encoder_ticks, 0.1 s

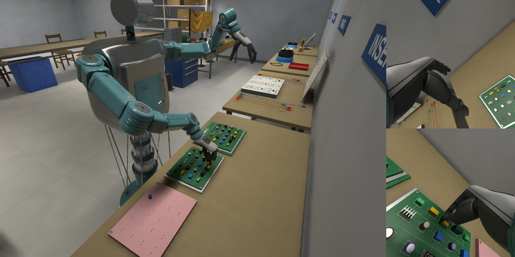R joints 75 18 -110 93 26 -68 101, 488 -46 54, 3 0 -100, 100 -1 3, 0, tips 15 40 124, 17 51 126, 6 43 71. L joints 78 60 -33 109 70 -105 34, 471 349 449, 0 0 -100, -100 0 0, 96, tips 15 12 123, 21 -106 124, 4 -106 125. Torso joints 387. Base. Camera 754 -714 682, -40 75 -53, 88 48 1
2903,2249,794,3112,2348,1270,3201,0,15,40,124,17,51,126,6,43,71,2936,2728,1677,3289,2840,855,2433,96,15,12,123,21,-106,124,4,-106,125,387,0,0,2048

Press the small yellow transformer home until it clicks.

2908,2278,782,3129,2339,1284,3205,0,16,42,124,17,48,125,6,43,71,2936,2729,1677,3288,2840,856,2432,96,15,12,123,21,-106,124,4,-106,125,387,0,0,2048
